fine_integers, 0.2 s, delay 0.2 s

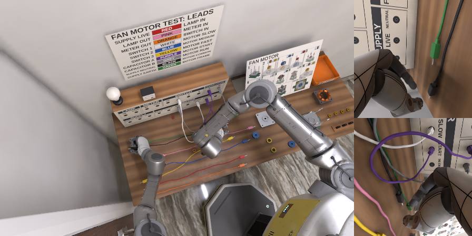R 506 -252 47, -42 -62 -67, 83 -56 -1, 9, tips 16 33 135, 17 69 136, 7 47 80, -11 43 71. L 822 147 47, 56 49 -67, -66 75 0, 9, tips 16 -32 134, 16 -69 135, 7 -47 80, -11 -44 71. Base. Camera 480 174 1187, 22 -25 -94, -77 -64 -1
50628,-25246,4679,22627,12121,-10149,887,1562,3297,13459,1687,6944,13571,677,4664,8023,-1061,4335,7093,82165,14683,4743,-8198,21845,3644,931,1552,-3212,13420,1647,-6855,13517,715,-4671,8013,-1062,-4360,7119,0,0,0

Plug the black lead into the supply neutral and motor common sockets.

52834,-26755,4317,22691,12052,-10097,881,1595,3272,13398,1737,6927,13565,667,4671,8040,-1060,4350,7063,81943,14431,3654,-8557,21747,3808,935,1600,-3213,13424,1630,-6843,13515,711,-4665,8015,-1060,-4382,7096,-2,-1,0
